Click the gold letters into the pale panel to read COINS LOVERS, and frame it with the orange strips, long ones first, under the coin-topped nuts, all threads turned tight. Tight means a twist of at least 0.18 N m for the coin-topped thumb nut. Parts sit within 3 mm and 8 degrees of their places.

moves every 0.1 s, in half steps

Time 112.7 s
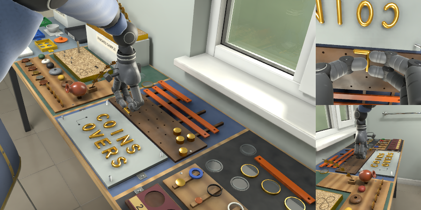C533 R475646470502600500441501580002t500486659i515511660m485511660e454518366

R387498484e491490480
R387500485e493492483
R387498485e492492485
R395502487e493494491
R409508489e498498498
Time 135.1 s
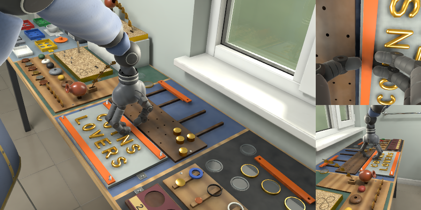C533 R480654451501600500419501442023t500476659i515521660m485521660e452515354

hold
R498494502
R500480502
R507462497500506500500
R522450487500524500500e484488477
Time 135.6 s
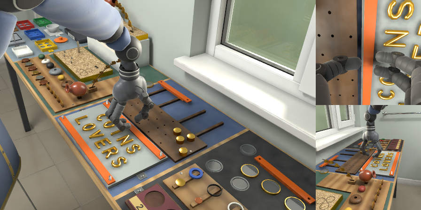C533 R482649451501600500416501445023t500476659i515522660m485522660e451514352

R543450475500544500500e493494470
R563470464500562500500e512510465
R576490458500574500500e526524464
R580500454500578500500e532530465
R578498454500576498500e531530469
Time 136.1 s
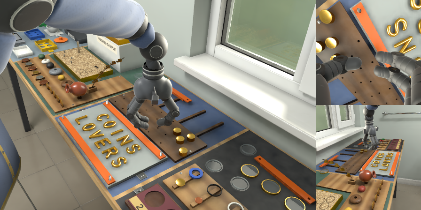C533 R501643440501600501400501505023t500476659i515522660m485522660e454517343

R576498454500576498500e529530470
R576500454500578498500e529532474
R578498456500578498500e528532476
R578498456500576498500e530534479
R578498456500576500500e530534481
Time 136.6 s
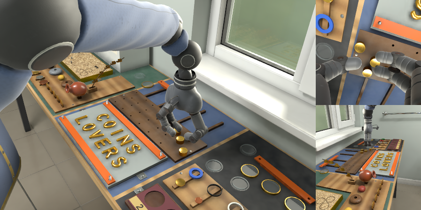C533 R522643427502600501429500570023t500476659i515522660m485522660e461525335

R576500456500578500500e529536483
R578498456500578498500e529536484
R578498454500576498500e529536486
R578496454500576498500e528536490
R578498456502578498500e530538493
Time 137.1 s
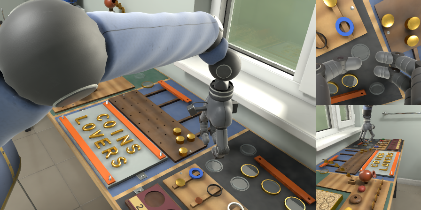C533 R544643415502600502494498600023t500476659i515522660m485522660e469535331

R578498456502576498500e529538497
R578498454500576498500e530540501
R578500456500578498500e532542505
R578506456502578500500e533544507
R578516456502576500500e533546511
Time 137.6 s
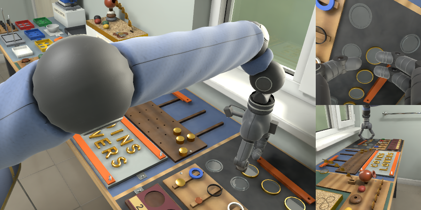C533 R567645402502600502563497578023t500476659i515522660m485522660e476545331

R580524456502570498500e528536525
R585528461500554498500e530538539
R586522468500534498500e535546548
R579520474500516498500e534548552
R564514482
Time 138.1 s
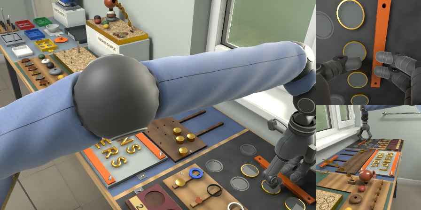C533 R589652392503600503587496550023t500476659i515522660m485522660e484555341

R544508489
R527504496
R512500500
hold
hold
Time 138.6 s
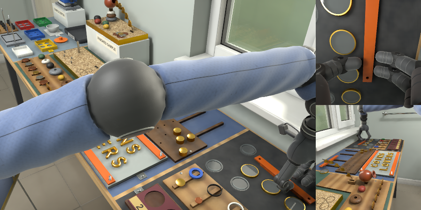C533 R595653391503600503586496551023t500476659i515522660m485522660e487559347

R497502504
R497508504498500498500
R497512504
R498510502
R498506502
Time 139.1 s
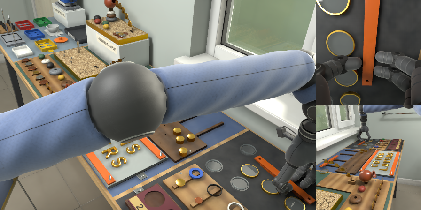C533 R595656392504600502586495551023t500476659i515522660m485522660e487560346

hold
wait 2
Rt500507500i500495500m500495500
hold
Ri500495500m500495500
Rt500499499i500499499m500499499
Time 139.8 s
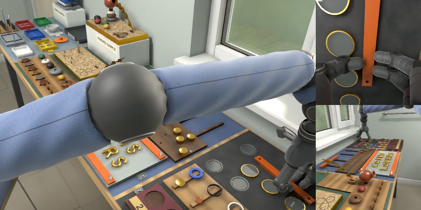C533 R595656392505600502586495551015t500481660i515519661m485519661e487560346

Rt500502497i500497498m500497498
Rt500502498
R498492502t500503499
R498482502
R489472502t500504498m500497499
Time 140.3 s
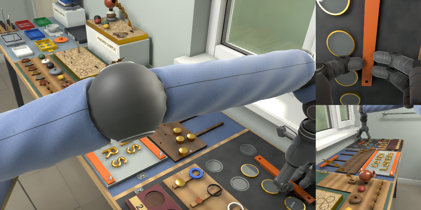C533 R595655392504600502586495551015t500480659i515518660m485518660e487560346

R479468505i500497499
R458472511
R430482521t500505497i500496498m500496498e481470456
R412486530500494502500e476468451
R406476541500488502500t500506497i500495498m500495498e474468459
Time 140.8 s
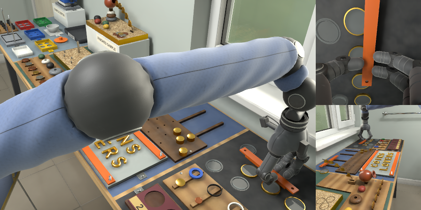C533 R581649396505600502585495552015t500481659i515518660m485518660e481551336

R407470550500480502500e474466473
R408466554500474502500t500507497i500494498m500494498e476466486
R409474558499470504500t500508496e477470492
R409486560499466504500t500509495i500493497m500493497e483478495
R407494562500466502500e487482496
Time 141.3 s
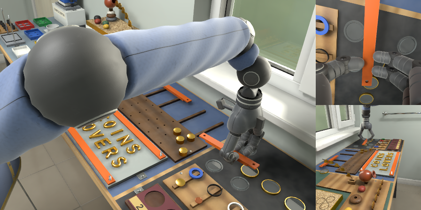C533 R556643410504600502570496571014t500481659i515518660m485518660e474541331

R407498562500466502500t500510495i500492496m500492496e488486498
R407498562502466502500e489486502
R407498562501466504500e491486505
R407498562501466504500t500511494i500491496m500490496e494488509
R407498560500466502500t500512493i500490495m500490495e494488513
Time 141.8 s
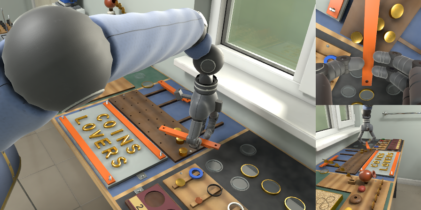C533 R531644425502600502545497589014t500481659i515518660m485518660e470536331

R409498562500466502500e493490515
R407498562502466502500e495490519
R407500562501468504500e496490522
R407498562502468502500e496490526
R407498562502466502500e497490530
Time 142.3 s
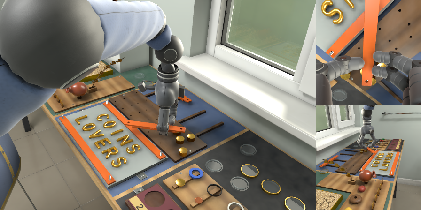C533 R506644441501600503515497599014t500481659i515518660m485518660e467531337

R407498562502466502500e497490532
R409498562502466502500e498492536
R409500562502466502500e498492538
R407498562502468502500e497492542
R407498562502468502500e495494544
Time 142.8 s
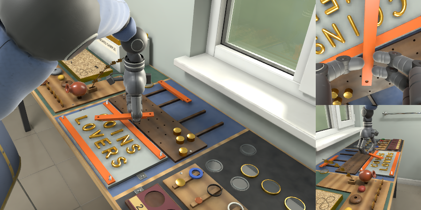C533 R484644455500600504487496599014t500481659i515518660m485518660e465527347

R407498560502466502500e494494548
R409498560502466502500e494492550
R409498560502468500500
R409500560502468500500
R418502555502470502500
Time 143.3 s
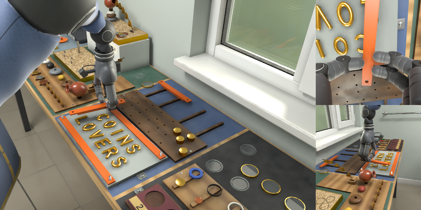C533 R457644473498600504454496589014t500481659i515518660m485518660e462524362

R429506547502474502500e492498547
R450512534502482502500
R473518518502490500500
R491518507
R496508501
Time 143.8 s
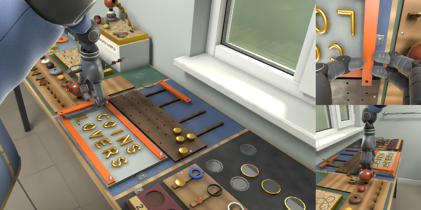C533 R445648480497600504442495581014t500481659i515518660m485518660e461525371

R498500502
hold
hold
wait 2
R500498500
hold
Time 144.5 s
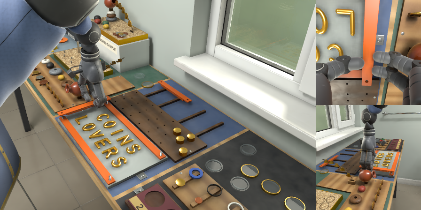C533 R445648480497600505442494581014t500481659i515518660m485518660e461525371

hold
hold
R500502502
R501504504500498502500
R501506504
R500508502
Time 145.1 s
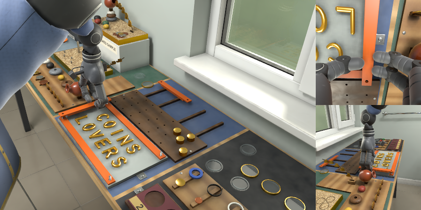C533 R446650480496600505441494581014t500481659i515518660m485518660e462526371

R498508502498500498500
R498498502500500500500
hold
R498498500500500500500
R498498502
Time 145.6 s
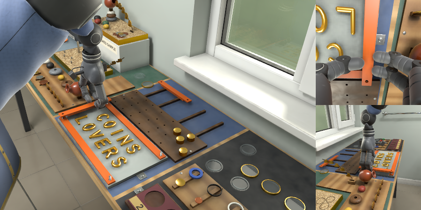C533 R446650480496600504441494581014t500481659i515518660m485518660e462526371

hold
hold
R496492499500500498500
R496486497t500513492m500489495
R496488497500502498500
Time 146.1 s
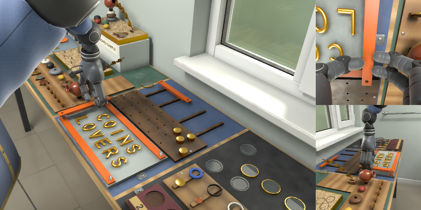C533 R446648480497600505441494581014t500481659i515518660m485518660e462525371

hold
hold
hold
R497502504
R499504504500498502500
R499508504
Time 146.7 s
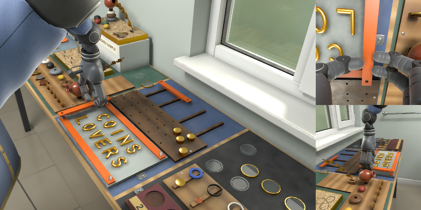C533 R446649480497600505441494581014t500481659i515518660m485518660e462526371

R499510504
R498510502
R498498502
hold
hold
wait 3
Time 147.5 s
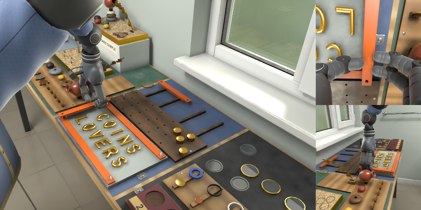C533 R446650480496600505441494581014t500481659i515518660m485518660e463526371

R498492500500502498500
R498486498
hold
R498496500500500498500
hold
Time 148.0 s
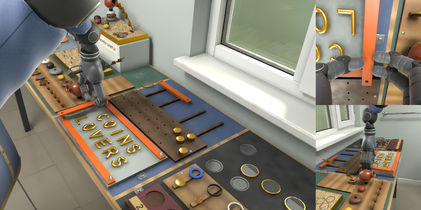C533 R446648480498600505442495581014t500481659i515518660m485518660e462525370

R498498502500500500500
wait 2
R497500504
R497504504500498502500
R497508504
R498510502
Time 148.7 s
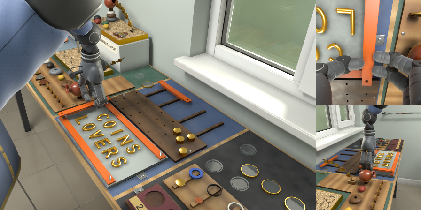C533 R446649480497600505441494581014t500481659i515518660m485518660e463526370

R498510502498500500500
R498508502
R498510502496500497500
R498510502493500495500
R497510504491500492500
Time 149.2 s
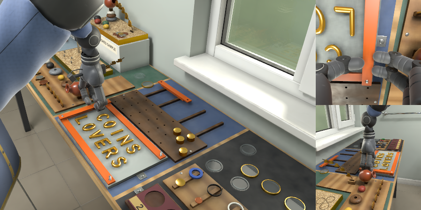C533 R446652480499600502441497581014t500481659i515518660m485518660e462527374

R497506504493500495500
hold
hold
R498500500t500510494i500492497m500492496
Rt500503498i500497499m500497499
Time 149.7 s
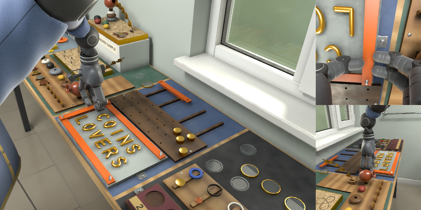C533 R445653480501600499441501581014t500481659i515518660m485517660e460525378

R498500502t500499500i500501500m500501500
Rt500498500i500502500m500502500
Rt500496500i500504500m500504500
Rt500495500i500505500m500505500
Rt500496500i500504500m500505500
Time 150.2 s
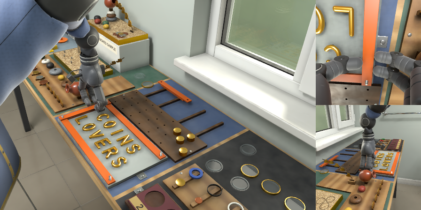C533 R445653480501600499441501581021t500477659i515521660m485521660e460526378

Rm500503500
hold
hold
R498496502
R498482502
R502466502e486482490
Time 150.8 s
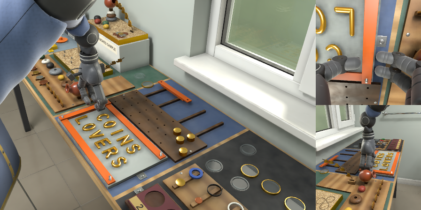C533 R445651480501600499441501581026t500475659i515523660m485524660e460525378

R515448509500500498500e478474486
R532440515503502496500e478476488
R559456526505502495500e486488498
R581480536505502495500e498502512
R592494542505502493500e506510523
